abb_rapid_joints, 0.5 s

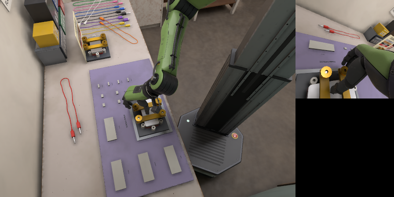R joints -26 39 104 -83 105, 266 -460 70, -1 1 -100, 2 -100 -1, 63, tips 24 -6 124, 23 73 126, 6 73 125, -10 41 66. Torso joints 921. Base. Camera 579 -299 728, -48 -17 -86, -34 94 1
MoveAbsJ [-26.1,39.2,103.7,-82.5,105.0], vmax, fine, tool0;
g_MoveTo 63.3;
Set_thumb [23.8,-5.7,123.8];
Set_index [23.4,72.6,125.7];
Set_middle [6.3,72.6,125.3];
Set_ring [-9.7,40.7,66.5];
Set_torso [921.0];
Set_base [0.0,0.0,0.0];

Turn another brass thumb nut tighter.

MoveAbsJ [-37.2,47.5,106.1,-59.1,91.6], vmax, fine, tool0;
g_MoveTo 36.0;
Set_thumb [15.2,21.5,124.5];
Set_index [23.6,73.2,125.7];
Set_middle [6.3,72.4,125.3];
Set_ring [-9.7,40.7,66.6];
Set_base [-0.5,0.0,-0.2];
